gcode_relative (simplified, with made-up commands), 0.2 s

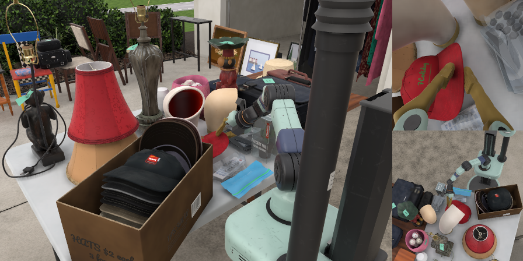R 517 -207 833, 72 11 -68, -45 -67 -59, 14. Camera -278 550 1399, 70 -56 -45, -63 -78 -2

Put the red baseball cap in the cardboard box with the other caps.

G91 G1 X-7.0 Y1.0 Z15.1 A1.5 B-0.7 C-0.4 S7.2
